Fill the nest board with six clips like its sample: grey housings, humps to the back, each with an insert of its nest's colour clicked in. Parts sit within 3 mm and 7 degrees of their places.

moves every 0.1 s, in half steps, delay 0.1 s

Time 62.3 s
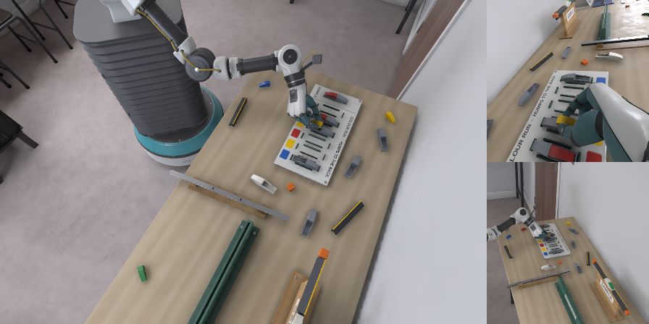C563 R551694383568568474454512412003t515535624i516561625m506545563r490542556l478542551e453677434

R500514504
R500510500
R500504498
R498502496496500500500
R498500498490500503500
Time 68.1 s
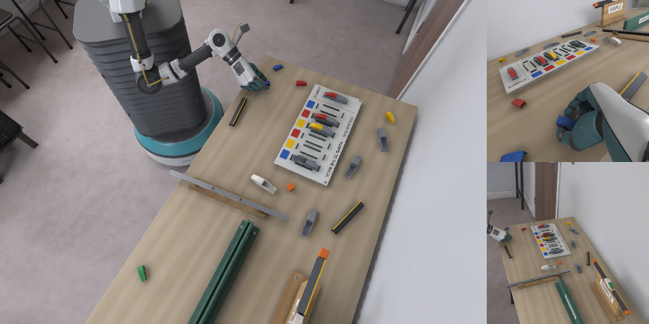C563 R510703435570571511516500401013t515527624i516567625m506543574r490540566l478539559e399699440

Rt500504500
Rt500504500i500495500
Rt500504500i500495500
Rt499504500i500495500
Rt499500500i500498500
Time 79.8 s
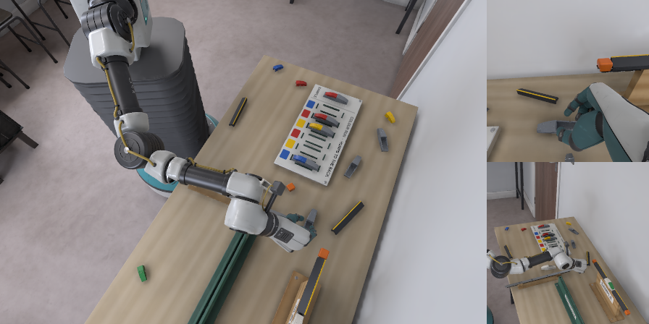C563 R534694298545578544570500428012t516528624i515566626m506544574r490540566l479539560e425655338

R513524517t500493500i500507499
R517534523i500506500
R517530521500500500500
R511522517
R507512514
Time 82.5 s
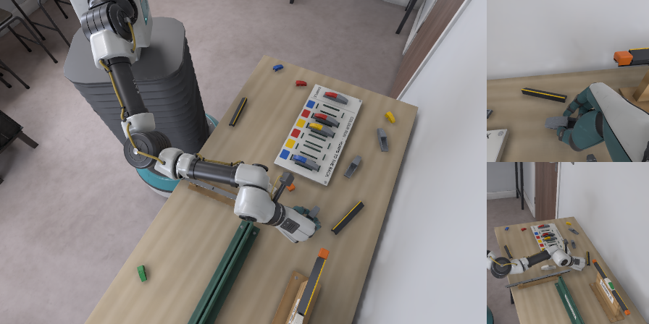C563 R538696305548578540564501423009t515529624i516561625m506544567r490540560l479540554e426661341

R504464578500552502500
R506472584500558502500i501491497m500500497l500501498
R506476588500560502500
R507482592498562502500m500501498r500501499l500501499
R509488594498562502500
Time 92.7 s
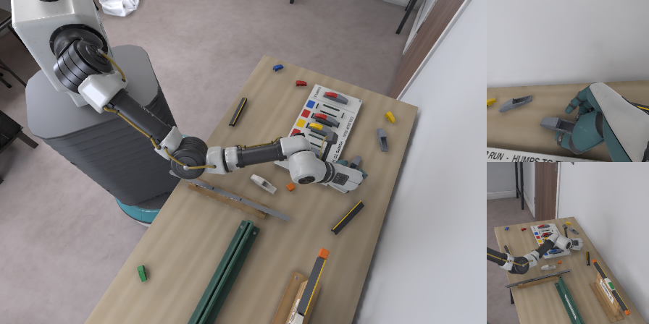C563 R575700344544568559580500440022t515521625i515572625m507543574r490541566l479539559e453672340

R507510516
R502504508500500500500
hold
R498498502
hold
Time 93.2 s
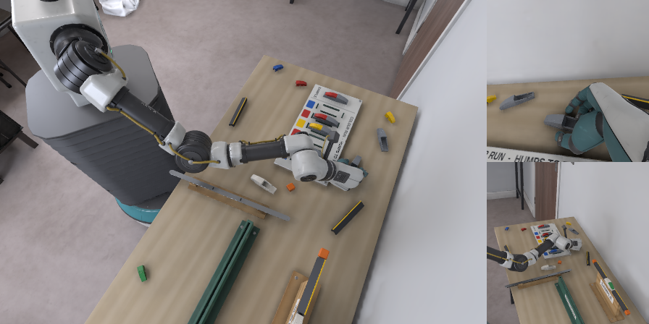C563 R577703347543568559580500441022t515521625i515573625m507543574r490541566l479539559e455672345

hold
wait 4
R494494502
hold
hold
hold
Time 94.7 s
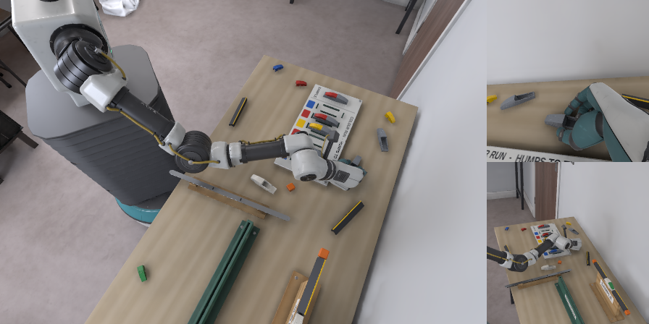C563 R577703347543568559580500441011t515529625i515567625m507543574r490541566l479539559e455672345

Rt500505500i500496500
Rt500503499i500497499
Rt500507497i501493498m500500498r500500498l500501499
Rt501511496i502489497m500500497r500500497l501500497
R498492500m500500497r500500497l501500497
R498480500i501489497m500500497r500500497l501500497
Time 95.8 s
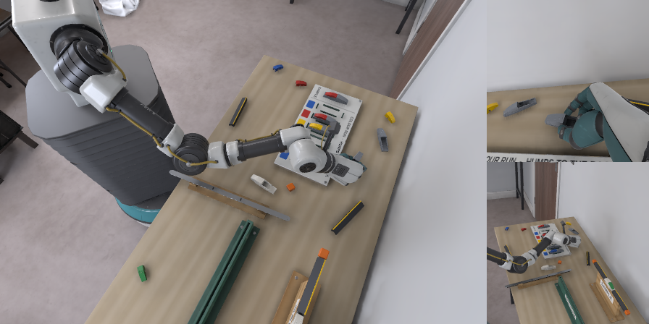C563 R575695348548569554574501432007t515532624i515565625m507543568r490540560l479539554e453675345

R450466545500566504500m500500497r500501497l500501498
R448474547500568504500
R446482549500570504500
R446488549498568504500m500501498r500501499l500501499
R446494551498568504500
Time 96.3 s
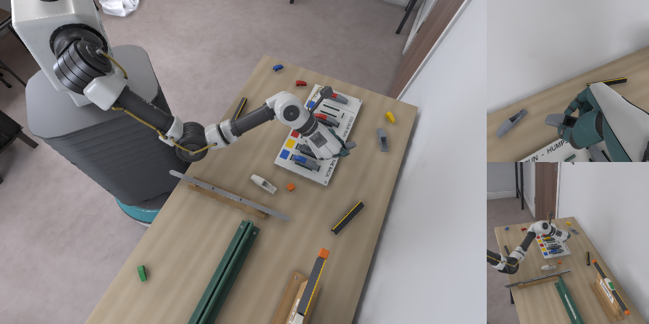C563 R565687357567571522530502405007t515532624i515565625m507543564r490541557l478541552e450683362

R448498551498568504500
R448506551498568504500
R450512551498568504500
R458522544500560504500
R468526534500548502500
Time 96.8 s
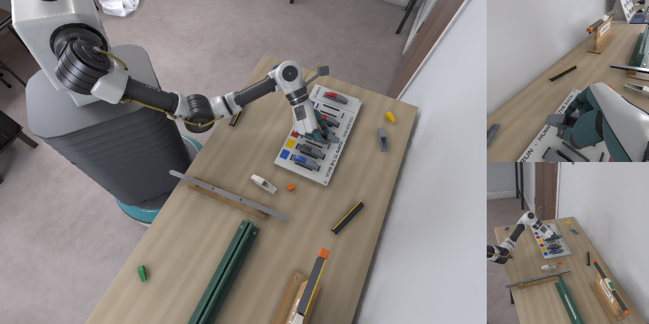C563 R553689367566573483475501403008t515532624i515565625m507544563r490542556l478542551e453680386

R481522519500530502500
hold
R496498502
hold
hold
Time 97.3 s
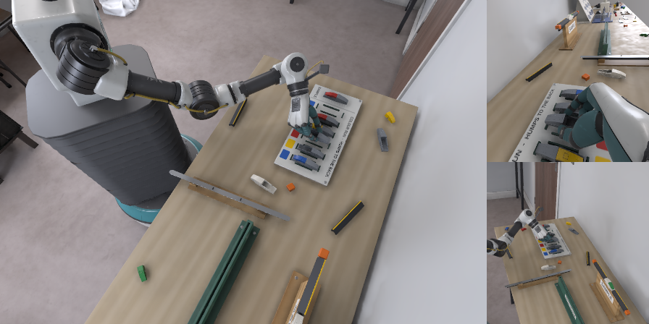C563 R549693371560574469453500412008t515532624i515565625m507544563r490542556l478542551e456675393

hold
hold
hold
R498498500
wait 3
R498508504498502500500
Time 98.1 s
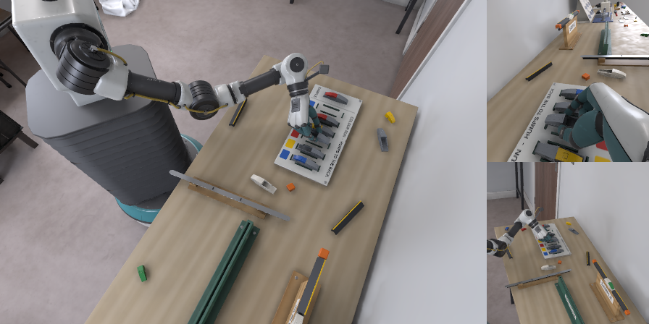C563 R549693371560574469453501411008t515532624i515565625m507544563r490542556l478542551e456675393

R496518506496504500500
R496524506
R498518502
R502510498
R504504498498500498500
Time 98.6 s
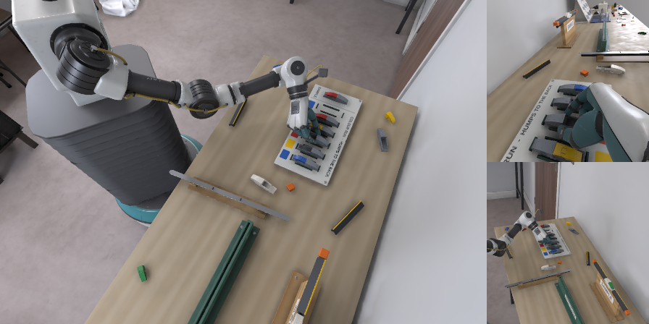C563 R549698371559574467452499412008t515532624i515565625m507544563r490542556l478542551e456675394

R504502498496500492500
R500506500496500490500
R498504502496500490500
R498502502
hold
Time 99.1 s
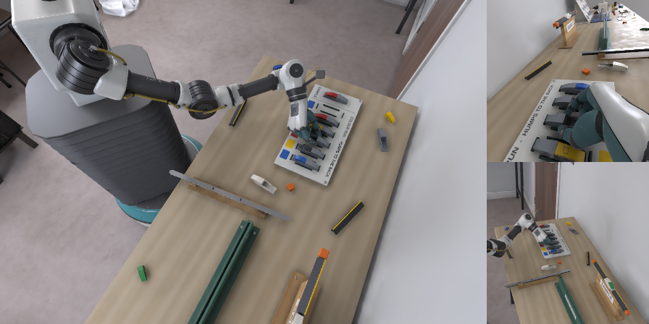C563 R550699371563569464452499413008t515532624i515565625m507544563r490542556l478542551e456676394

hold
hold
R498496500
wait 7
Rt500506499i501492498r500501500
Rt500502500i500498500r500501500
Rt500499500i500501500r500499500
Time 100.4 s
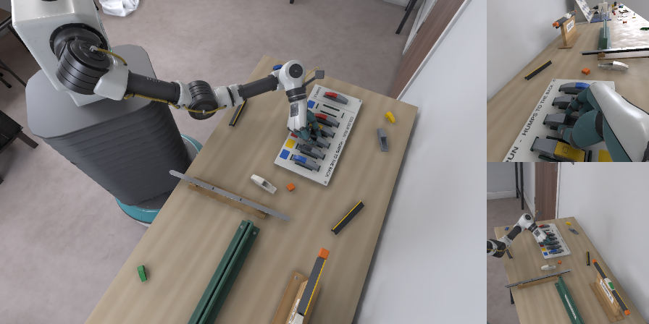C563 R550699371563569464452499412008t515532624i515566625m507544563r490542556l478542551e455676394

Rt500497500i500504500r500499500
Ri500503500
hold
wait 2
R496492500t500498500i500499500m500499503r500499502l500499501
R498476500t500497500m500499506r500497503l501498505
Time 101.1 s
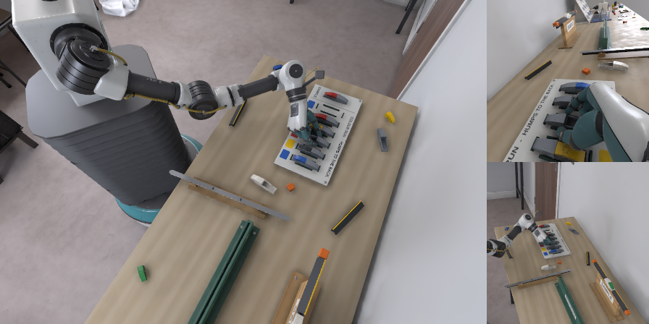C563 R550699371563569464452499412013t515529624i515569625m507544563r490542556l478541551e455676394

R504454500m500500506r500499506l501498505
R524424495500496500500t500498500m499500506l501498504
R544402490500494500500m499500505r500500503l500500504
R555386483500488502500m500500504r500500502
R557380477500484502500r500500502l500500502
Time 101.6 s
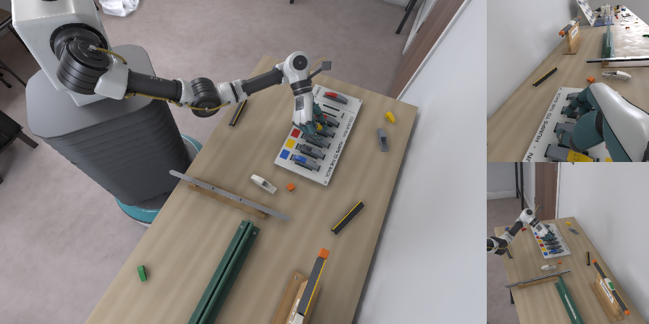C563 R556685370564569466454499411015t514526624i515569625m506543572r491540563l479539558e462668393

R552380465500478502500m500500502r500500502l500500501
R548380454500470502500r500500502
R535390436498458502500
R518404423498446502500
R494438414498440504500
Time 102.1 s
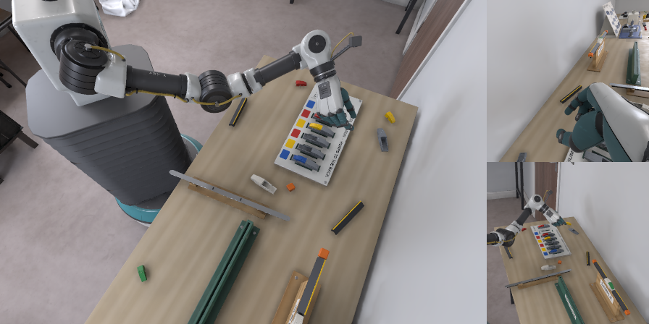C563 R567661361568571479473498404015t514526624i515569625m506543574r491540565l478539559e469660387

R470472415498440504500
R448514425498444504500
R431542433498448504500
R423564450498456504500
R424570466498466502500
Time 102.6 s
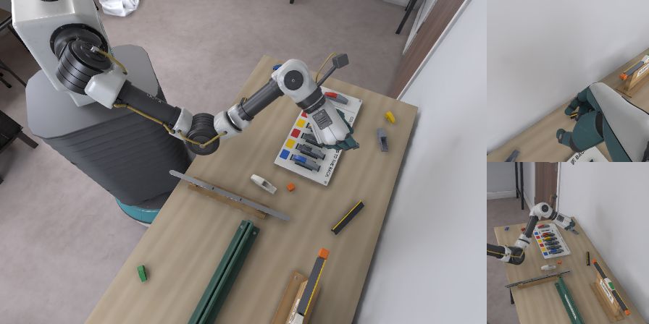C563 R560657343567573511519497402015t515526624i515569625m506543574r491540566l478539559e459673355

R427574478500474502500
R427580486500480502500
R427586492500484502500
R436580497502488502500
R450562501
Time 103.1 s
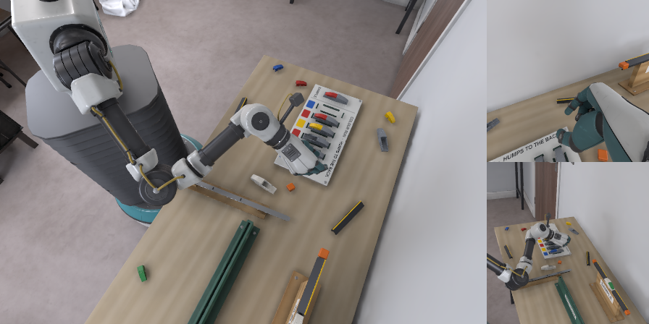C563 R542676338563574524540496408015t515526624i515569625m506543574r491540566l478539559e432670317

R470536502500496502500
hold
hold
hold
hold
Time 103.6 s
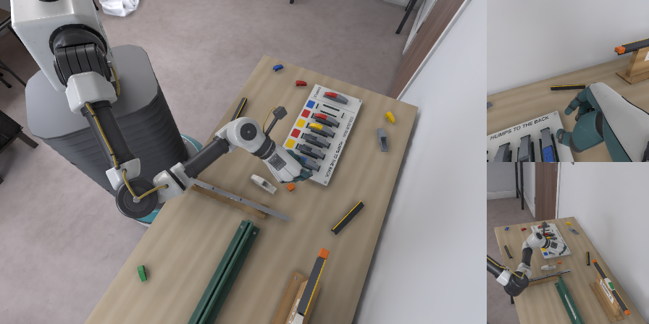C563 R535685338561574527543497410015t515526624i515569625m506543574r491540566l478539559e425664309

hold
hold
R500496500
hold
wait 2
B502501501
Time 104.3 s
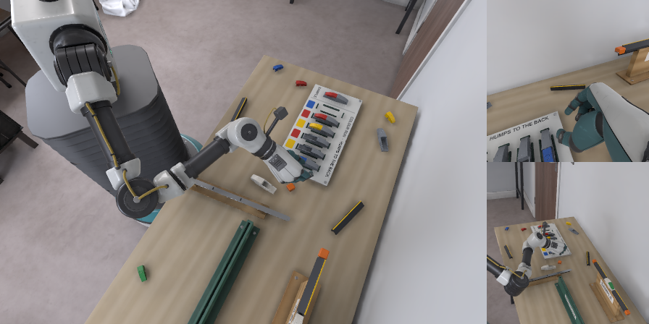C563 R536685337561575527543497410015t515526624i515569625m506543574r491540566l478539559e425664309

B509503506
B520507514
B531510521
B540513527
B545515530
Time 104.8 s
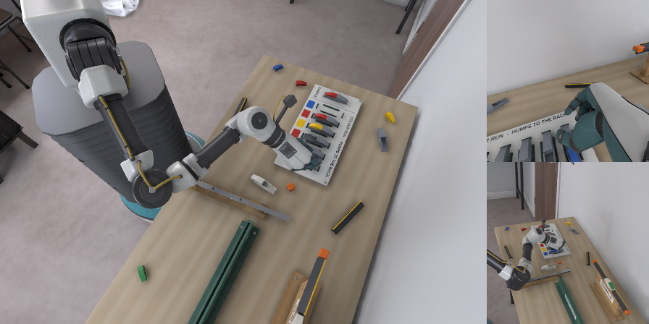C563 R545685350560574529547497412015t515526624i515569625m506543574r491540566l478539559e434664316

B547517532
B546516531
B540514528
B532511522
R494496496 B522508515
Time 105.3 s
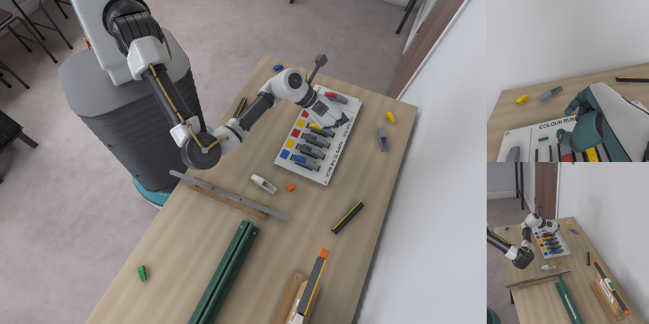C563 R569686387556575535556497417015t515526624i515569625m506543574r491540566l478539559e461664339

B512504508
hold
hold
hold
hold
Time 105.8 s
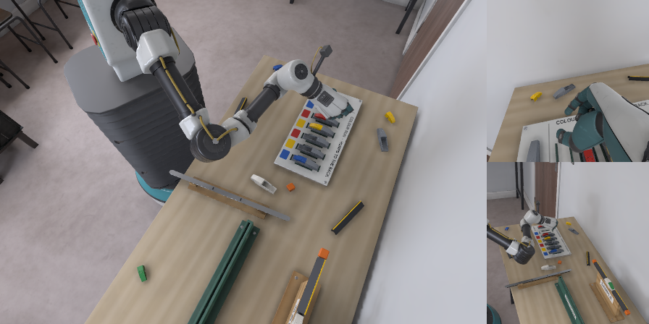C563 R572685393556574536558497418015t515526624i515569625m506543574r491540566l478539559e468663346

hold
hold
hold
hold
R513498483488496505500
R530500464478492509500
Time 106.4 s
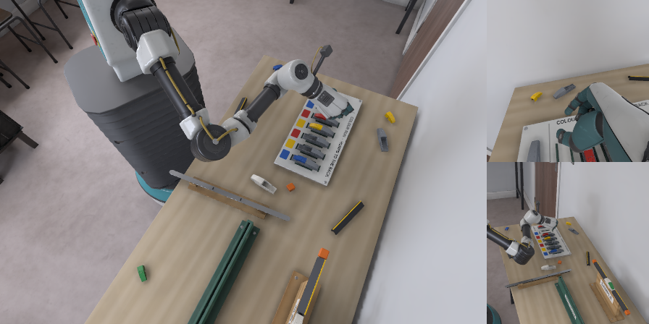C563 R572685393556575536558497418015t515526624i515569625m506543574r491540566l478539559e468664346

R549502441467486514500
R559502429463480518500
R562500421465474520500
R564498419471470521500
R562496419483464521500
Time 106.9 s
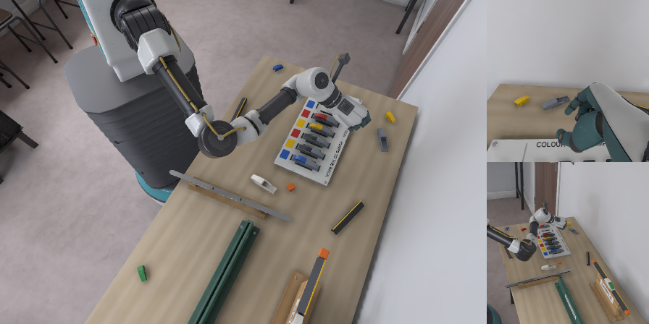C563 R583687379542588523569486429015t515526624i515569625m506543574r491540566l478539559e473660348

R562494423495458518500
R561494431512458509500
R555498447526462501500
R547514474538470494500
R536528502542476492500
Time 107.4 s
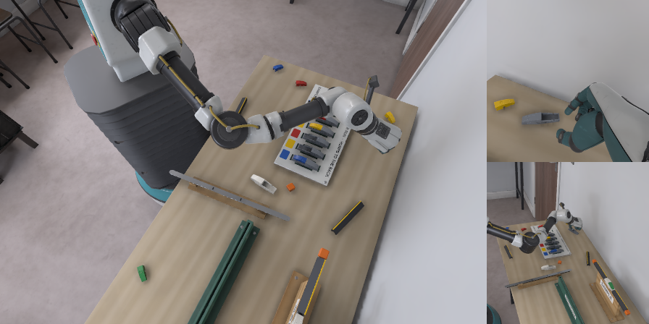C563 R597688362522591534589495454015t515526624i515569625m506543574r491540566l478539559e482654351

R525534525538482492500
R516526533528486493500
R505512526516492495500
hold
hold
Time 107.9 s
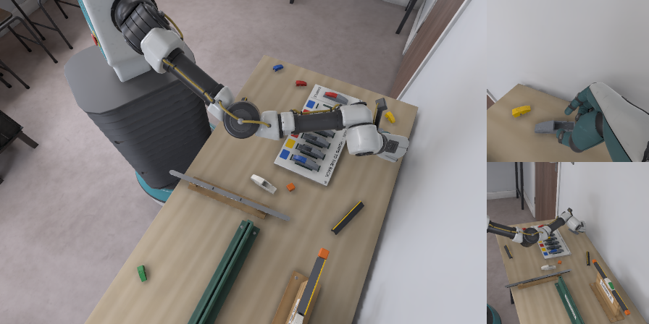C563 R604694366520577560595500468015t515526624i515569625m506543574r491540566l478539559e490655361

R494496500
hold
hold
hold
R492494502
hold
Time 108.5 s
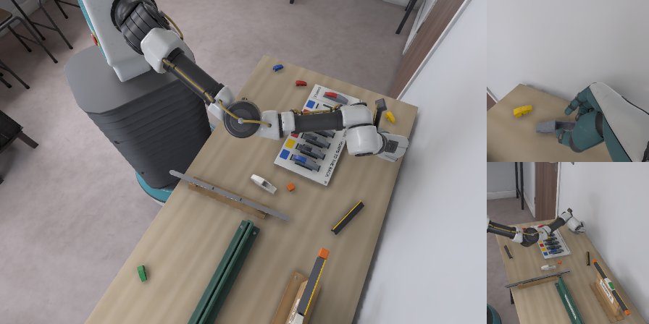C563 R604694366520578560595500468015t515526624i515569625m506543574r491540566l478539559e490655361

R494494502
R496494502
hold
hold
R499510512500500498500t500495500i500504500
R503524524
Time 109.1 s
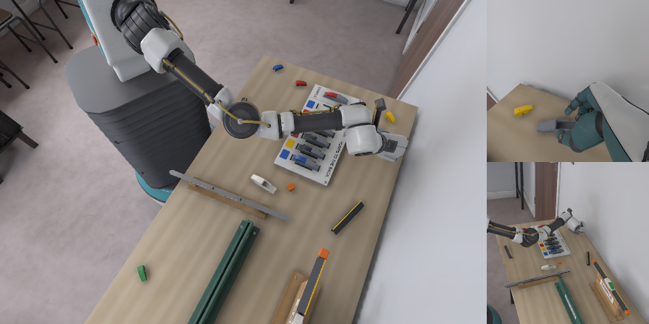C563 R603694367520578560595500468015t515526624i515569625m506543574r491540566l478539559e490655361

R506534532
R506530530
R501522522
R499512514
R498504508
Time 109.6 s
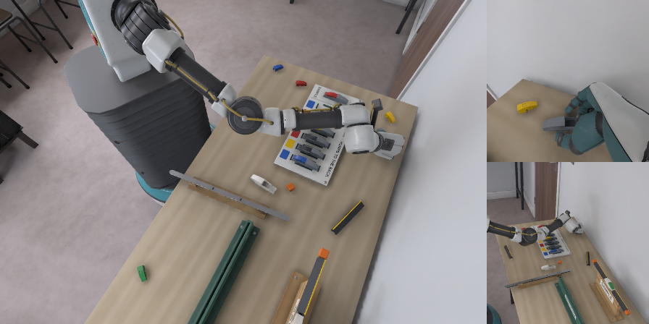C563 R605702372520577560595500468022t514521624i515573625m506543574r491540566l478539559e492659368

R496500504
hold
hold
R496494502
hold
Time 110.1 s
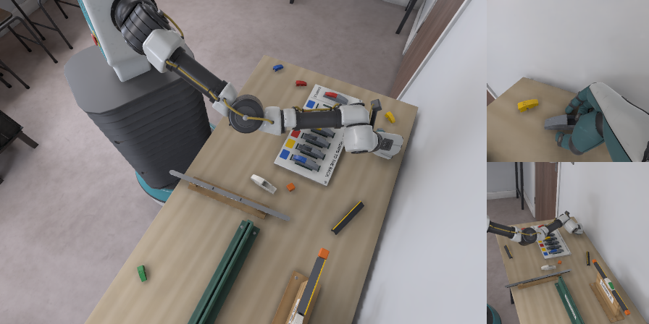C563 R606703373520577560595500468022t514521624i515573625m506543574r491540566l478539559e492659368

hold
Rt501506500i500495500
hold
Ri500494500
Rt500504500i500494500
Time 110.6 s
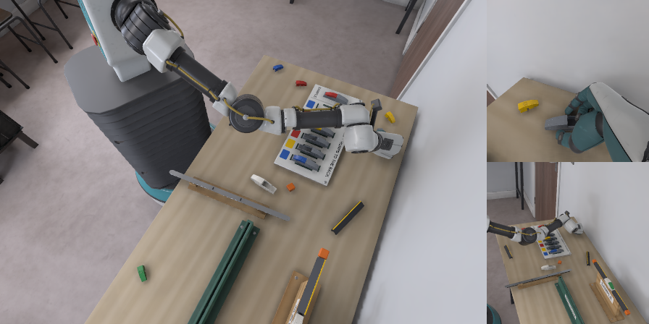C563 R606703373520577560595500468015t515526624i515569626m506543574r491540566l478539559e493659368

Rt500503500i500494500
Rt500503500i501494500
Rt500501500i500497499
Rt500505499i500494498m500500499r500500499
Rt501510497i501491497m500500497r500500497l501500497
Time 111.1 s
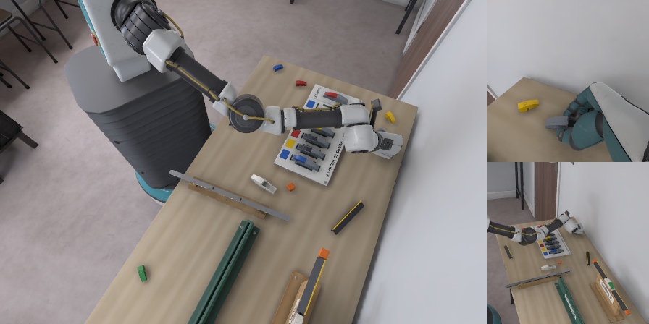C563 R606703373520577560595500468010t515528625i516563626m506543574r491540566l478539559e493659368

Rt501512497i502490497
R494488500t501512497i502489497m500500497r500500497
R494474500m500500497r500500497l501501498
R494454500498508500500m500500497l501501498
R492438502496522500500m500500497r499500497l500500498
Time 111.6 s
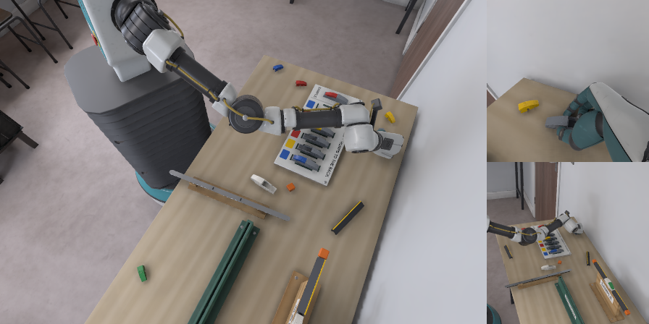C563 R606702373520577560595500468008t516529624i516562625m506543570r491540562l479539556e492659368

R488430507496536502500m500500497l500500498
R488432509498548502500m500500497r500501497l500500498
R490436508498554502500
R491440510498558502500m500500497l500501498
R491444510496558502500
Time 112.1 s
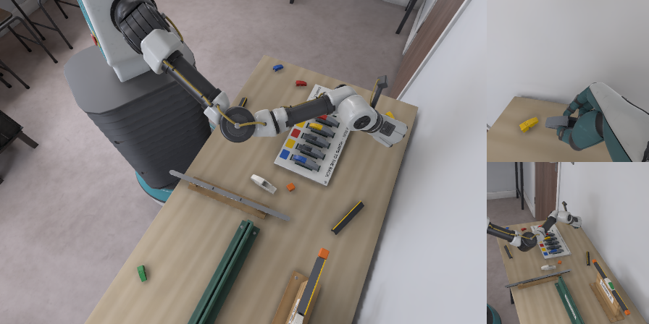C563 R605687374535580549581500442009t516529624i516562625m507544566r490541558l479540553e486662361

R492450508498548500500m500501498r499501499
R492462506498536500500
R494476502500520500500
Rr500502499l500501500
hold
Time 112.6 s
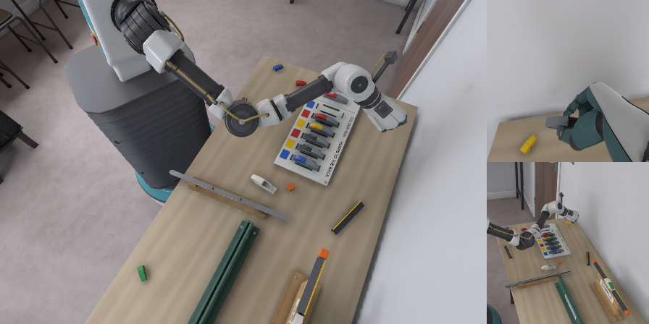C563 R604678375549581533556499417009t516529624i516562625m507544563r490542557l478541551e489665369

hold
hold
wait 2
R500496500
hold
hold
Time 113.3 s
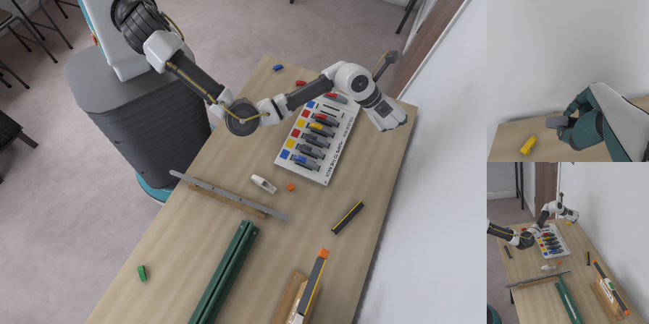C563 R604678374549581533556499417009t516529624i516562625m507544563r490543556l478542551e489665370

R496496502
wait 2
B501501499
B503505496
B507510492
B511516488
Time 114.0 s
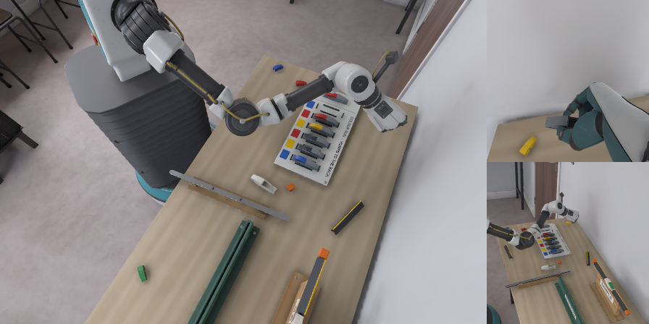C563 R604678374550581532555500417009t516529624i516562625m507544563r490543556l478542551e489665370

B515521484
B518527479
B522531475
B525536472
B529540469
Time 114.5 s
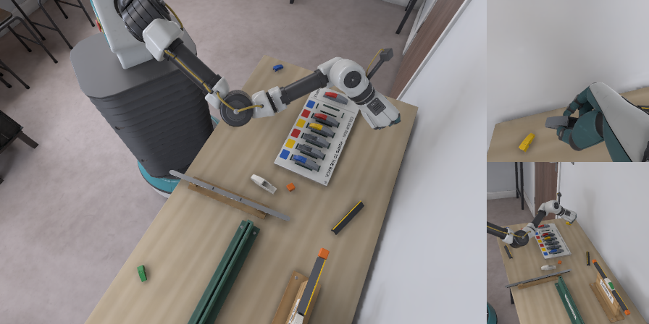C563 R600678376552581529549499413009t516529624i516562625m507544563r490543556l478542551e485666379

B532544465
B535547462
B537550460
B539553458
B542556455
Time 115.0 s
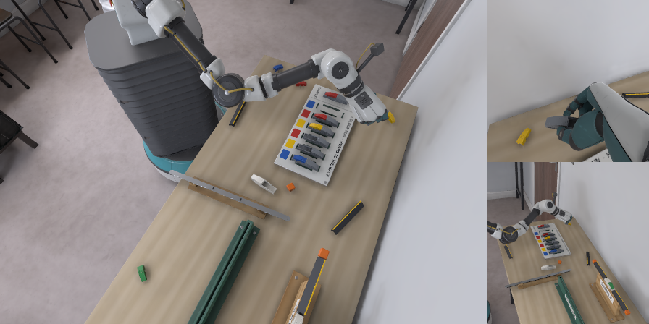C563 R593678379555581522538499407009t516529624i516562625m507544563r490543556l478542551e480666396

B544559452
B544560452
B545562451
B547563449
B548563449
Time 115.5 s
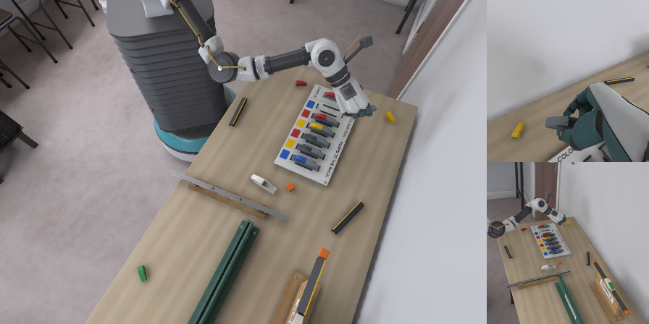C563 R584678383558581512522500402009t516529624i516562625m507544563r490543556l478542551e476665419

B547562449
B546562450
B546562450
B545561451
B545560452
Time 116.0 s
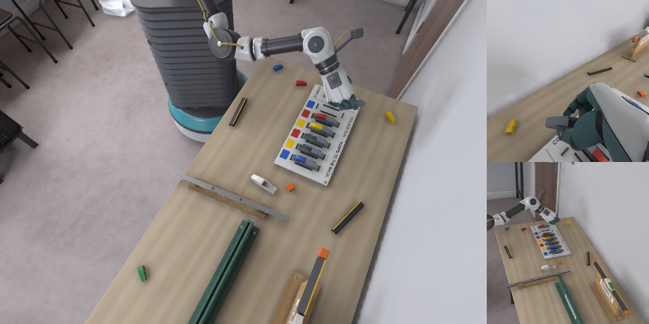C563 R576678390559580502504500400009t516529624i516562625m507544563r490543556l478542551e476665444

B542557454
Rt502512497i501490497 B540555456
B539552458
B536549461
B533546463
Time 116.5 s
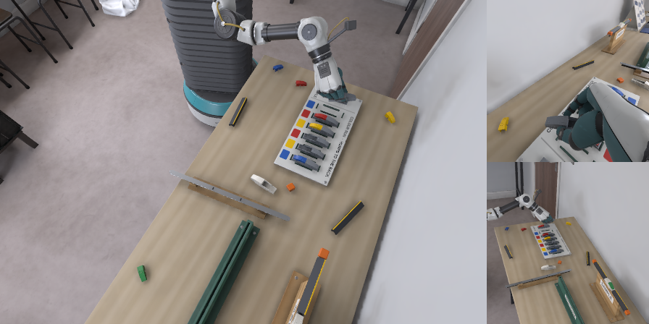C563 R570678397559581492488499401009t516529624i515562625m507544563r490543556l478542551e479665467

B530542466
B527538470
B524533474
B520528478
B517523481
